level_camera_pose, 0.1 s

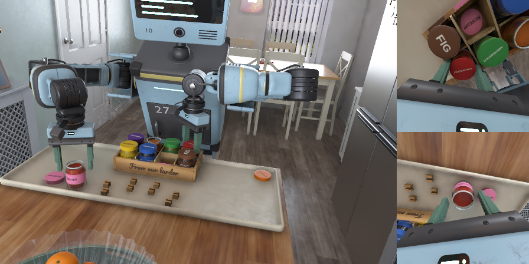R -310 437 743, 0 100 0, -97 0 -22, 68. L 6 429 895, 0 100 -1, -57 1 82, 53. Base. Camera 1409, 3 39 92, 100 -7 0
R423609436500600500403500478068 L502607474500600499443501582053 B500500500

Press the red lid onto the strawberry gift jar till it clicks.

R422610436 L502606474501600500443500582042
